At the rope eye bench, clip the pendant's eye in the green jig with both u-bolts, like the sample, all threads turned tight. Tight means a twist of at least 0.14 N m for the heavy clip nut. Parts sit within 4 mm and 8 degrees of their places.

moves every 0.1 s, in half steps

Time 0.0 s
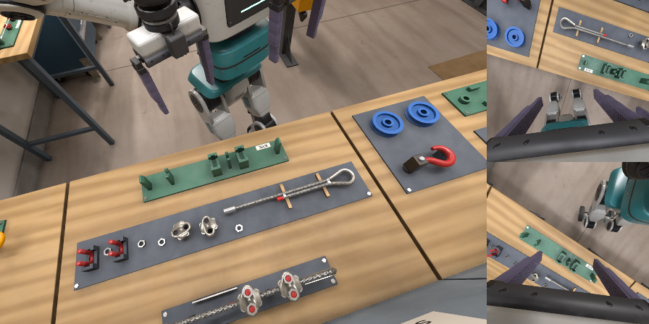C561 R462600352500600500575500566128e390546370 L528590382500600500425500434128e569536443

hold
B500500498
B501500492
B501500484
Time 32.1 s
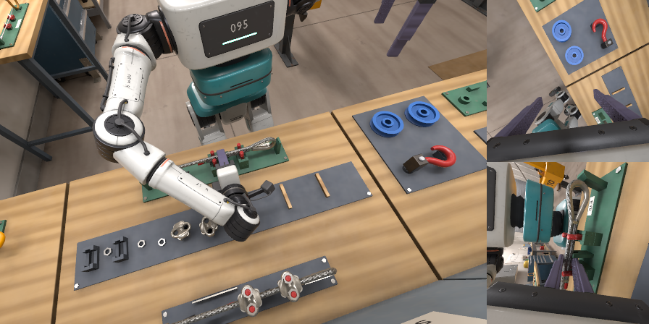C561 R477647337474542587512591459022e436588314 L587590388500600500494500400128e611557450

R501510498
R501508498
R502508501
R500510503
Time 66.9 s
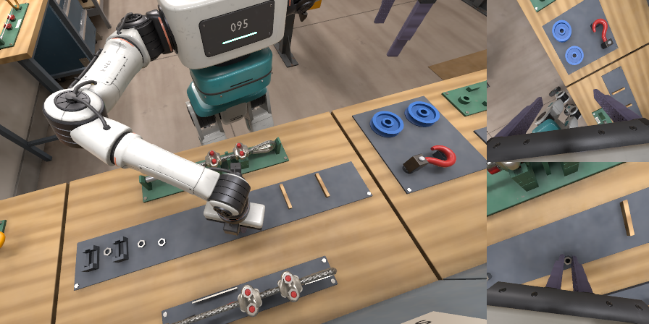C561 R490661285500600500598500481019e425574314 L587590388500600500494500400128e611557450

R500466500
R500430500
R500396500
R500380506500496500500
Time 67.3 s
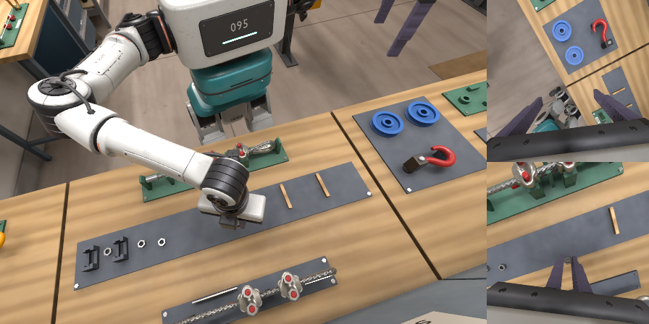C561 R491643285500600500598500481019e423568316 L587590388500600500494500400128e611557450

R501392535500482500500e487446515
R503420574502464501500e478456516
R504456606502448501500e475472513
R502486626502436501500e477484509
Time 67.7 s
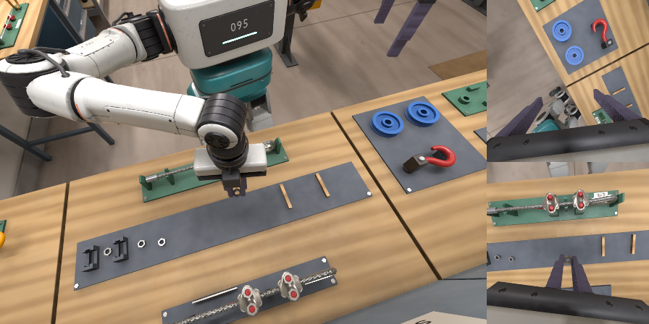C561 R491629303500600499599500512019e419559319 L587590388499600500494500400128e611557450

R504500633502432501500e485490505
R506502631503434500500e499490504
R505502620503440500500
R504502606503448500500
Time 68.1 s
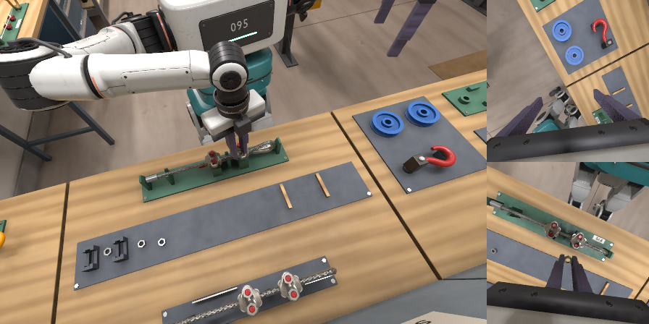C561 R492629330500600499582501557019e417556320 L587590388500600500494500400128e611557450

R503504585503458500500
R503506564502468501500
R503512537502482501500
R501516514503492500500
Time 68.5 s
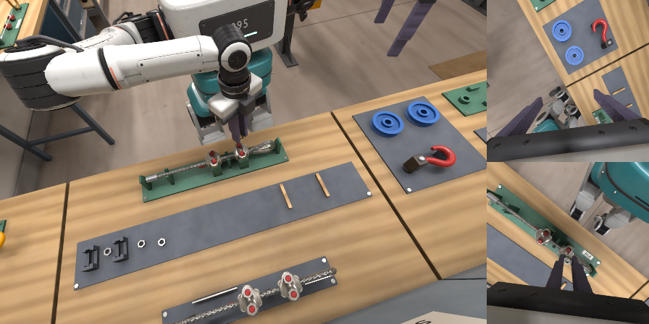C561 R493630342500600500569501572019e421556320 L588590388500600500494500400128e611557450

R500516503
R501514498
R501508498
hold
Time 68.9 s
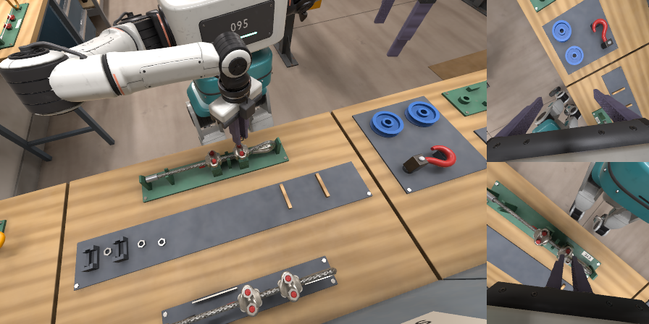C561 R493633342500600500568500573019e421558319 L587590388500600500494500400128e611557450

hold
R493516505e497498500
R487532510
R491532508
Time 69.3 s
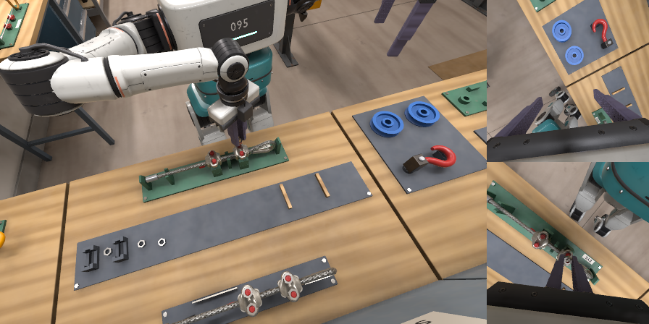C561 R491636343500600500569500573019e421558319 L587590388500600500494500400128e611557450

R495524503
R499514502
R500504500
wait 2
R500502500
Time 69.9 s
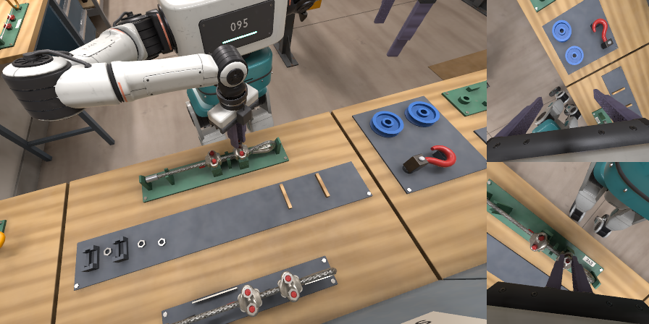C561 R491640343500600500569500573019e421560318 L587590388500600500494500400128e611557450

R500506500
R500508500
R500508500
R500508500
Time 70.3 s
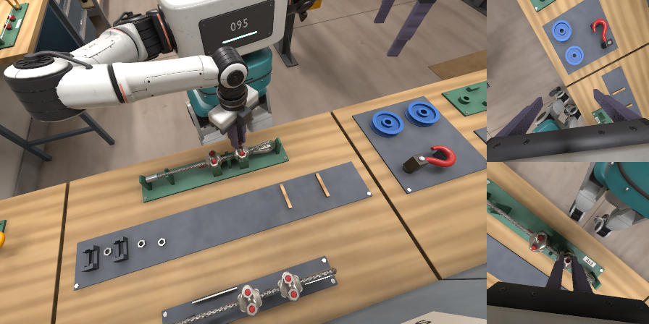C561 R491641343500600500569500573019e421560318 L587590388500600500494500400128e611557450

R500500500
hold
hold
hold
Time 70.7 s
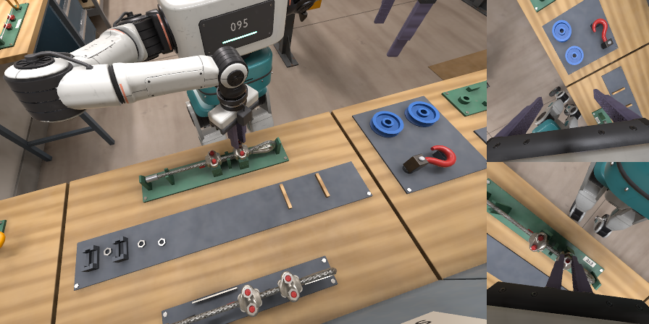C561 R491641343500600500569500573019e421560318 L587590388500600500494500400128e611557450

hold
hold
R500500500499548502500
R501502498499594502500
R501502498500608500500e502480507
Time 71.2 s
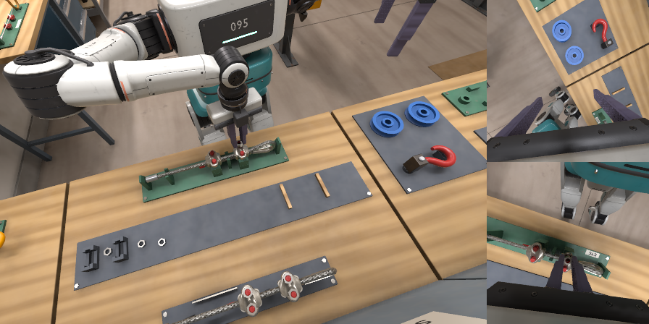C561 R491641344499600500590500544019e422559318 L587590388500600500494500400128e611557450

R500502497500608500500
R500502497499608502500
R501502498499610502500e506476508
R500502497499610502500
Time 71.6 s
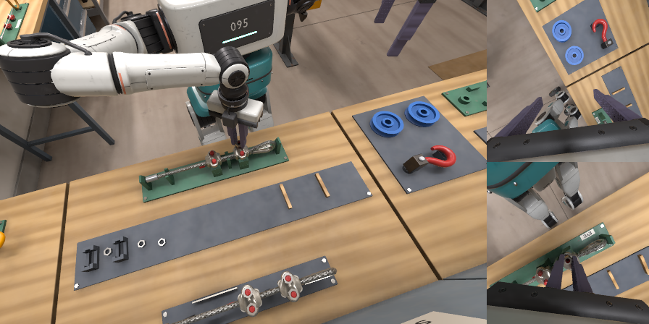C561 R491641344499600501589501454019e423554320 L587590388500600500494500400128e611557450

R500502497499608502500
R500502497499608502500e504476511
R500502497499610502500
R500502497497610500500
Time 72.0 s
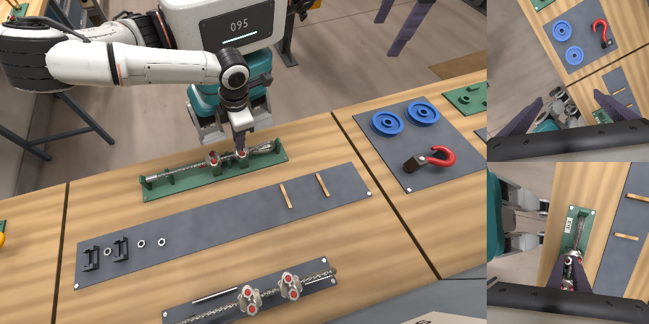C561 R491641343499600501525501403019e423550322 L587590388500600500494500400128e611557450

R500502497498608499500e504472514
R498502499500608500500
R501502498499610502500
R501502498499610502500e510470519
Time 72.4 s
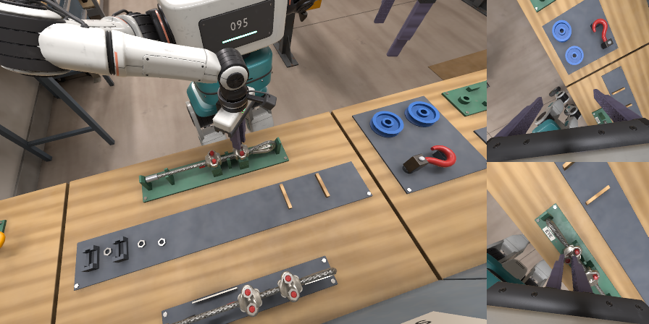C561 R491641343500600501445501417019e424544325 L587590388500600500494500400128e611556451

R501502498500608500500
R498502499498608499500
R498502499497608500500
R500502500499610502500e518462528
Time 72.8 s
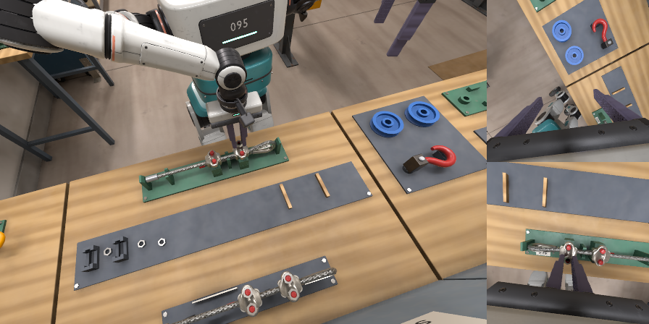C561 R491641343501600501401501485019e426538329 L587590388500600500494500400128e611557450

R500500500499602502500
R498500499500562500500
R498500499500520500500
hold
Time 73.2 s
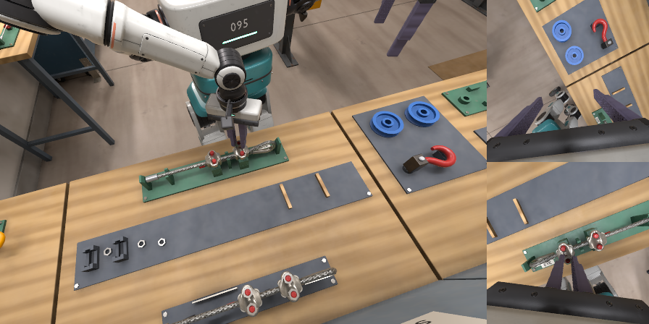C561 R491641343501600501403501523019e428533333 L587590388500600500494500400128e611557450

hold
R500500500499500502510
hold
R501500498500500500500
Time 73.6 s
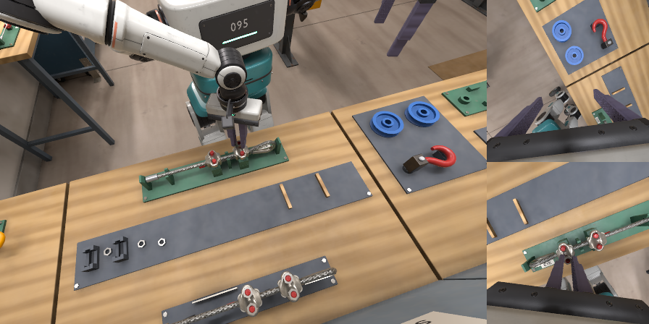C561 R491641343500600500403500523027e428533333 L587590388500600500494500400128e611557450

hold
R500500500500492500500
R500500503500454500500
R500500503500412500500
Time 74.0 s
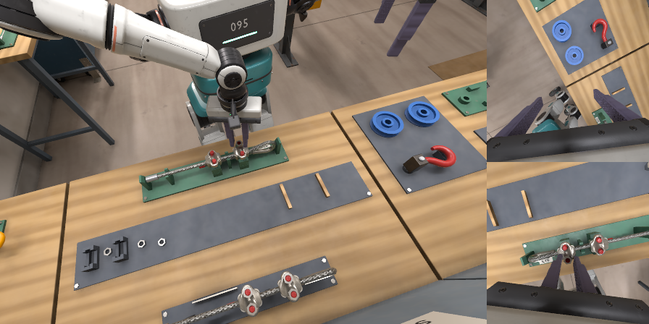C561 R491641343500600500400500499029e427534332 L587590388500600500494500400128e611557450

R499502502500394500500
R500502500500392500500e490528478
R500500500500392500500
R500500500500392500500
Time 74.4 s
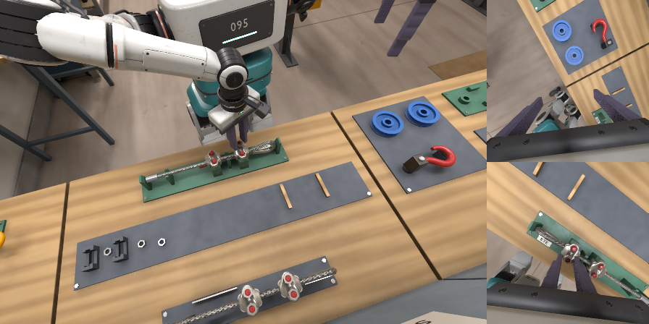C561 R491641343500600501434500425029e425541327 L587590388500600500494500400128e611557450

R500500500500392500500
R500500500500390500500e495524485
R500500500500390500500
R500500500500392500500
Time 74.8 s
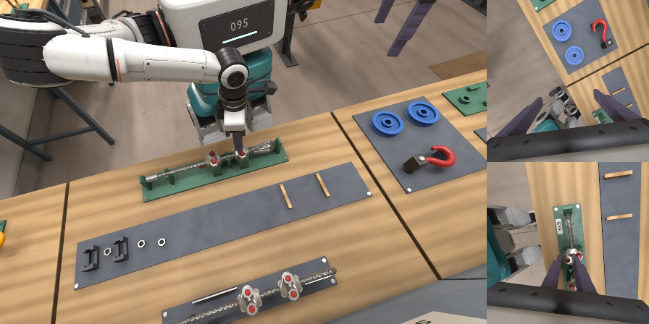C561 R491641343499600500511500401029e424548323 L587590388500600500494500400128e611557451

R500502500500392500500e496522489
R500500500500392500500
R500500500500392500500
R498500499500390500500e497520492
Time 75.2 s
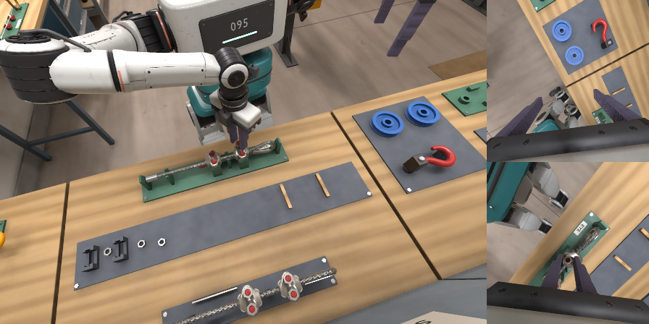C561 R491641343500600500575500433029e423553321 L587590388500600500494500400128e611557451

R500500500502390501500
R500500500500392500500
R500502500500392500500e498518493
R500500500500390500500
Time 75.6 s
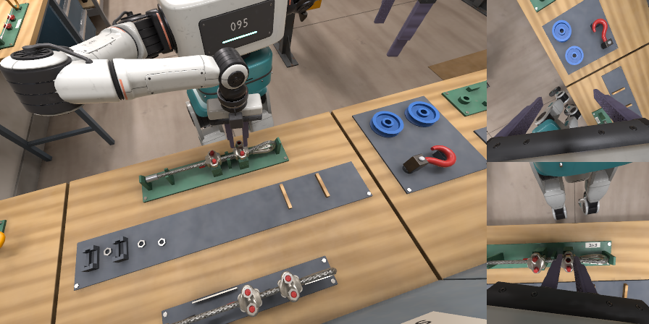C561 R491641343500600500598500522029e422557319 L587590388500600500494500400128e611556451

R500500500500390500500
R500502500500400500484e503514497
R500500500500438500500
hold
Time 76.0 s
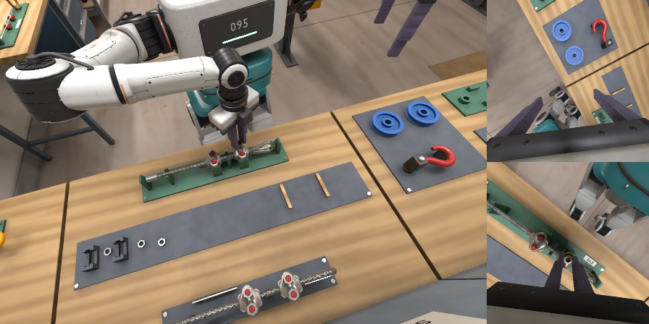C561 R491641343500600500569500572019e421560318 L587590388500600500494500400128e611557450

R500500500
R500500500499508502500
R500500500500546500500
R500500500500588500500
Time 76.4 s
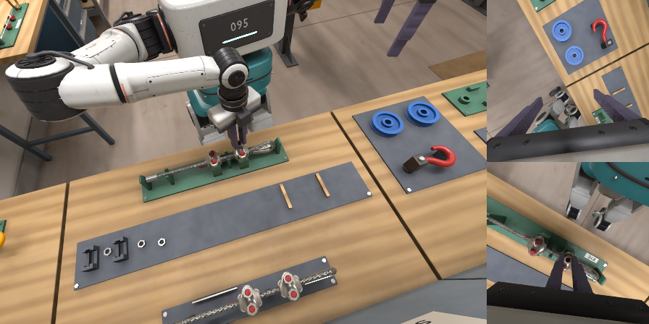C561 R491641343500600500585500553019e422560318 L587590388500600500494500400128e611557450

R500500500500606500500e505480507
R500500500500608500500
R500500500500608500500
R500500500500610500500e502478510
